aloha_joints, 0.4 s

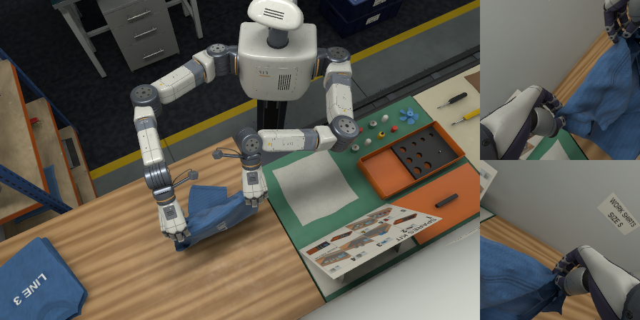R joints 103 45 -92 68 95 -53 2, 738 -277 1084, 17 6 -98, 91 37 18, 0, tips 16 45 122, 24 56 125, 4 56 126, -13 50 122, -27 51 110. L joints 97 2 -76 78 55 -101 79, 607 -70 1086, 3 1 -100, -98 -19 -3, 3, tips 17 -43 122, 20 -62 126, 5 -59 125, -13 -55 122, -28 -56 109. Torso joints 640. Base. Camera 985 -29 2201, -42 -7 -91, -7 100 -4
[1.700, 0.040, -1.324, 1.359, 0.953, -1.763, 1.373, 0.03, 0.017, -0.043, 0.122, 0.020, -0.062, 0.126, 0.005, -0.059, 0.125, -0.013, -0.055, 0.122, -0.028, -0.056, 0.109, 1.803, 0.778, -1.609, 1.183, 1.651, -0.924, 0.029, 0.00, 0.016, 0.045, 0.122, 0.024, 0.056, 0.125, 0.004, 0.056, 0.126, -0.013, 0.050, 0.122, -0.027, 0.051, 0.110, 0.640, 0.000, 0.000, 0.000]

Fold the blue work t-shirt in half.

[1.753, 0.028, -1.395, 1.446, 1.023, -1.759, 1.486, 0.00, 0.019, -0.067, 0.110, 0.020, -0.044, 0.118, 0.004, -0.051, 0.122, -0.013, -0.055, 0.122, -0.027, -0.056, 0.109, 1.825, 0.912, -1.640, 1.352, 1.635, -0.876, 0.074, 0.00, 0.019, 0.069, 0.109, 0.020, 0.039, 0.118, 0.005, 0.046, 0.121, -0.013, 0.050, 0.122, -0.027, 0.051, 0.110, 0.641, 0.000, 0.000, 0.000]
